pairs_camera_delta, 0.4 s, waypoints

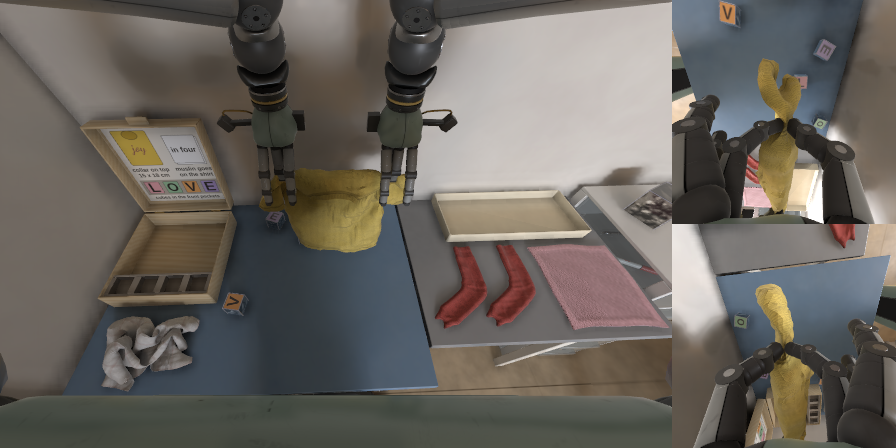R 114 -109 534, 1 62 79, 1 79 -62, 0, tips 0 -10 144, 23 78 145, 0 8 145, -23 77 145. L -108 -110 533, 0 62 78, -1 -78 62, 0, tips 0 11 144, 23 -78 145, 0 -6 145, -23 -78 145. Base. Head 0 52. Camera 1508, 0 -61 -79

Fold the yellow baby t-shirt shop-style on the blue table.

R: position x=+0 y=+42 z=+24 rotation rx=+0.5 ry=+0.0 rz=+0.4 grip=-1 thumb thumb_x=+0 thumb_y=+9 thumb_z=-4 index index_x=+0 index_y=+0 index_z=+0 middle middle_x=+0 middle_y=-13 middle_z=-7 ring ring_x=+0 ring_y=+1 ring_z=+0 | L: position x=+0 y=+42 z=+24 rotation rx=+0.2 ry=+0.0 rz=+0.0 thumb thumb_x=+0 thumb_y=-9 thumb_z=-4 index index_x=+0 index_y=-1 index_z=+0 middle middle_x=+0 middle_y=+13 middle_z=-6 ring ring_x=+0 ring_y=-1 ring_z=+0 | base forward=+0 left=+0 turn_left=+0.0 | head pan=+0.0 tilt=+0.1
